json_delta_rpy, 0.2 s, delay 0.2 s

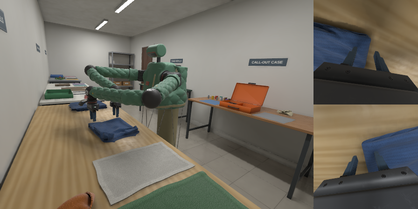R 548 34 865, 0 -1 -100, 1 100 -1, 50. L 737 40 866, -1 0 -100, 1 -100 0, 50. Base. Camera 1086 1147 1264, -65 -72 -24, -75 66 6

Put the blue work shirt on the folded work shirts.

{"right": {"position": {"x": -0.1, "y": -0.1, "z": -15.6}}, "left": {"position": {"x": -0.7, "y": -0.1, "z": -15.6}}}
